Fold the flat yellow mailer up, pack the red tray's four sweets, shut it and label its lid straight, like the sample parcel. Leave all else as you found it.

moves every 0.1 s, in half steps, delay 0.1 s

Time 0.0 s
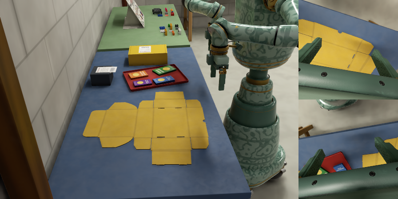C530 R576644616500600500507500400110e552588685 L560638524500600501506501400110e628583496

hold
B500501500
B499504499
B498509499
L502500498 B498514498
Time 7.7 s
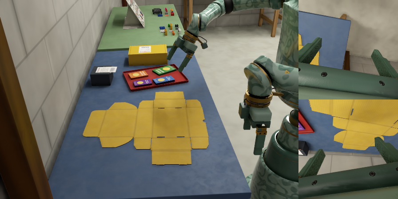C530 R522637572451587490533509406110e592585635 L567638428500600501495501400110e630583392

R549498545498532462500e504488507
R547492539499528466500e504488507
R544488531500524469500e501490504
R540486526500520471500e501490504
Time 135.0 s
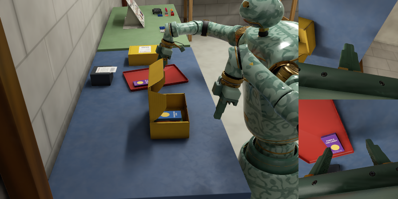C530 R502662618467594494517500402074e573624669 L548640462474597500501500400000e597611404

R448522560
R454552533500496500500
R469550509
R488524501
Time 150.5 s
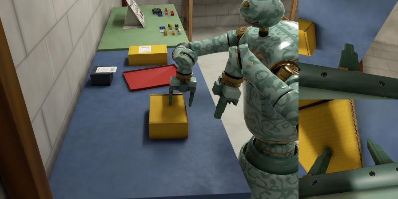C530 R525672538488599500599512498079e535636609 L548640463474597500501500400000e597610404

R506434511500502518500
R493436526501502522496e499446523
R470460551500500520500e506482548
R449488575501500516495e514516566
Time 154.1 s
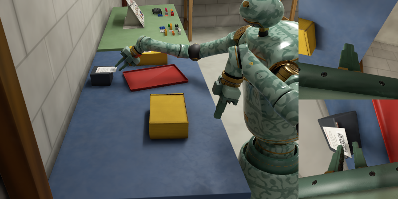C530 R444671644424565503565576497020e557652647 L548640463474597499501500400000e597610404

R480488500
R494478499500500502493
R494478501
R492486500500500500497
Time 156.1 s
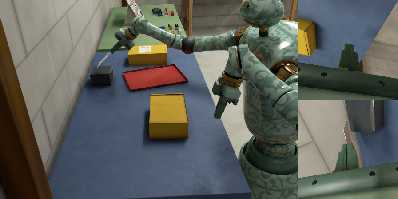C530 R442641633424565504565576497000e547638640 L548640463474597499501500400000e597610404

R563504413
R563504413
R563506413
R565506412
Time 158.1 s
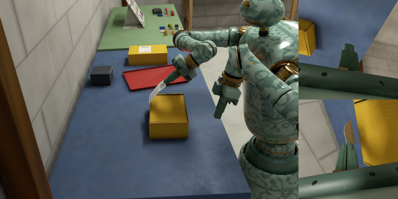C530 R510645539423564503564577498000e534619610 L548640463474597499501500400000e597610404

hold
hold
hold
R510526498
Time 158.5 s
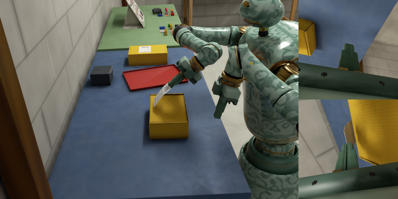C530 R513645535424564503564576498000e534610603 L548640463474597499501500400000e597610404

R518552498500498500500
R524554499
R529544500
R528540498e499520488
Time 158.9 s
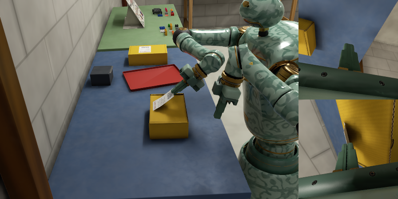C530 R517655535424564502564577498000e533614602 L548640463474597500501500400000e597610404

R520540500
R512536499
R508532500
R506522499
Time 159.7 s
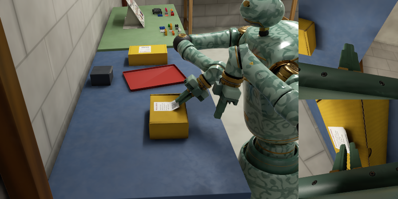C530 R521666535424565502565576498008e533621599 L548640463474597500501500400000e597610404

hold
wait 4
R500500502
hold
hold
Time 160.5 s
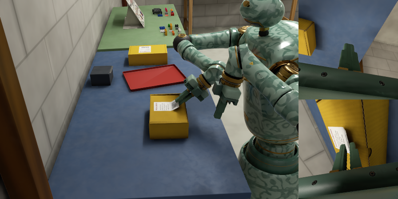C530 R521666535424565502565576498008e533621600 L548640463474597500501500400000e597610404

hold
hold
R518488500
R533478499e501448477
R530476498e503442477
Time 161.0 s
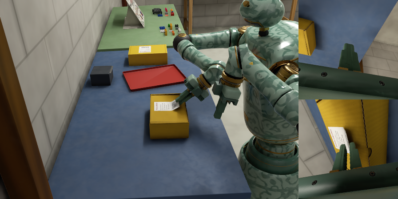C530 R523666535424565502565576498008e533620599 L548640463474597499501500400000e597610404

R516482499e503458487
R486488501500500492500
R458492503499500484500
R444494504500500482500
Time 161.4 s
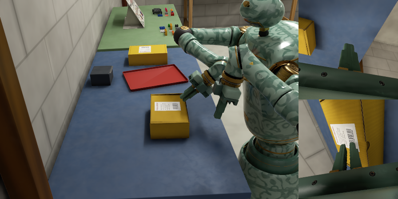C530 R525662534425566502566575499008e534612597 L548640463474597500501500400000e597610404

R439496503500500482500
R429502501499500478500
R415512504498500474500e503558522
R417524506499500476500e504556511
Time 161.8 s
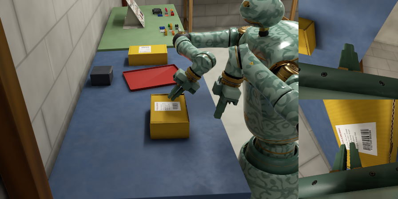C530 R511661535437578502578563498008e533621605 L548640463474597500501500400000e597610404

R436530506498500482500
R467528501498498490500 L502498500
R494522499
R504504499500500502500
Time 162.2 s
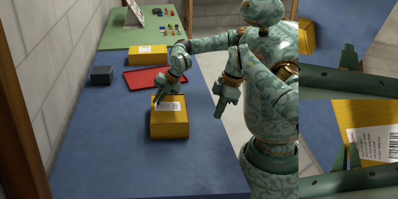C530 R498667536450586501586550498008e534631606 L548640463474597500501500400000e597610404

R512486499501500506500
R540486497501500512500
R561494499500500518500
R545508500499500515500
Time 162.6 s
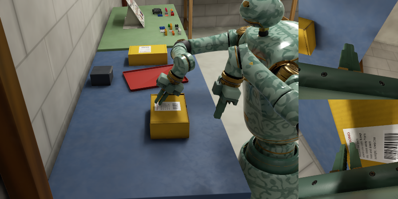C530 R501666535446584501584554498008e534630607 L548640463474597500501500400000e597610404

R518516498
R508504498500500502500
R512486499501500504500
R540484497501500512500
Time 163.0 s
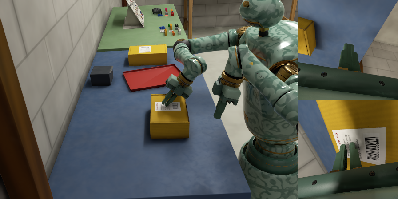C530 R508668535440580501580560498008e534630607 L548640463474597500501500400000e597610404

R563494499502500518500
R545510499501500512500e498492482
R516520501501502504500e500516492
R504516501e501514496
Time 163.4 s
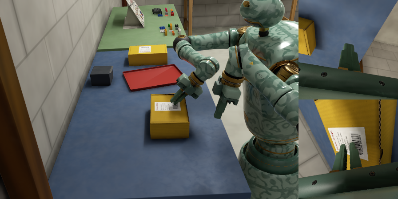C530 R517667535432574501574568498008e533625604 L549640463474597500501500400000e597610404

R502506500500500500500e500504500
hold
hold
R504486501
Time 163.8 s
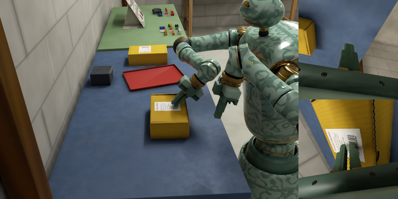C530 R517668535431573501573569498007e534627604 L548640463474597499501500400000e597610404

R511464504500500500514
R528444514500500498500
R545436527499500494520
R552434534500500492500
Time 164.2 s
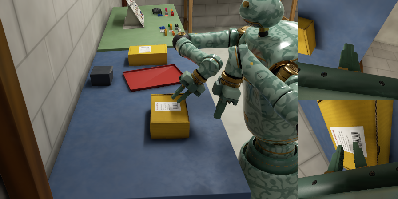C530 R520662536432573501573568498021e533619604 L548640463474597500501500400000e597611404

R555434537500500490514
R555434537500500490500e519422529
R553438536500502492500e522428524
R533460521501502494500
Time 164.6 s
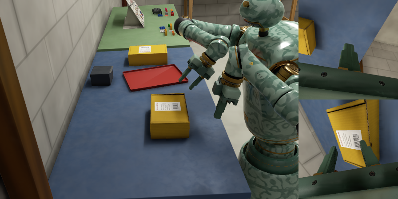C530 R532648544437577501577563498050e536600610 L548640463474597500501500400000e597610404

R512486508
hold
hold
L502498502498500500540
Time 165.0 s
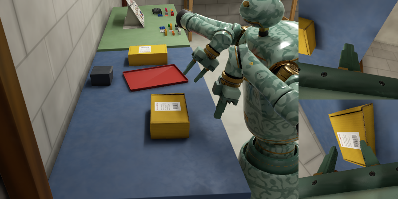C530 R536643547439579501579561498050e538595612 L548640463474597500501500400000e597610404

L502498500500500500540
R500500500 L500500500500500500535
hold
hold
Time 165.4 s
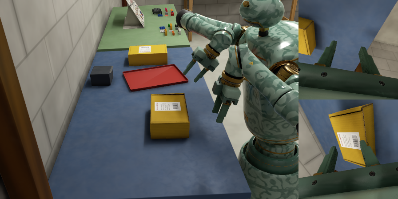C530 R536643547439579501579561498050e538595612 L548640463474597499501499400050e597610404

hold
hold
hold
hold
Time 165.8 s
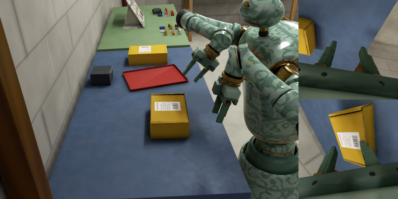C530 R536643547439579501579561498050e538595612 L548640463474597499501499400050e596610404

hold
hold
hold
hold
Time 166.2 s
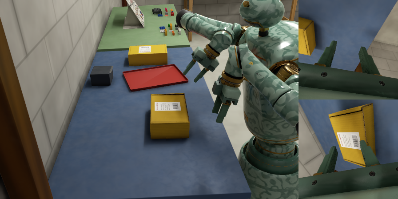C530 R536643547439579501579561498050e538595612 L548640463474597499501499400050e596610404

done
